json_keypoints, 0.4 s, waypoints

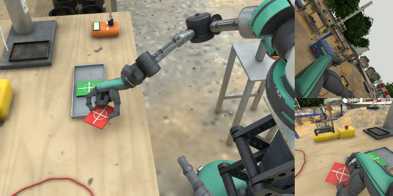R 627 -111 920, 34 53 -77, 83 -55 -1, 39, tips 16 10 114, 15 84 114, 6 45 63, -11 43 56, -22 42 51. L 497 267 1161, 63 -76 15, -78 -63 6, 96, tips 15 12 123, 21 -106 124, 4 -106 125, -13 -107 122, -28 -104 102. Camera 554 507 1661, -8 -67 -74, -99 13 0
{"right": {"points": [586.1, -174.9, 1013.0, 602.7, -94.7, 920.5, 651.7, -127.2, 919.8], "thumb": [15.6, 10.4, 113.9], "index": [14.9, 83.7, 114.0], "middle": [6.0, 44.6, 62.6], "ring": [-10.5, 43.1, 55.8], "little": [-22.1, 42.1, 50.9]}, "left": {"points": [421.6, 359.0, 1143.3, 452.2, 231.1, 1164.7, 542.1, 303.9, 1157.2], "thumb": [15.0, 12.0, 123.1], "index": [21.1, -105.6, 124.2], "middle": [4.0, -106.2, 125.3], "ring": [-12.6, -106.9, 121.5], "little": [-28.1, -104.4, 102.2]}}

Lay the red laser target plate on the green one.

{"right": {"points": [581.9, -220.7, 1013.9, 636.2, -163.9, 920.8, 657.8, -201.3, 920.5], "thumb": [15.4, 17.6, 113.4], "index": [15.8, 76.3, 113.3], "middle": [6.0, 44.1, 62.9], "ring": [-10.7, 43.4, 55.6], "little": [-21.7, 42.0, 50.9]}, "left": {"points": [421.5, 359.1, 1143.6, 452.1, 231.1, 1165.0, 542.0, 304.0, 1157.6]}}
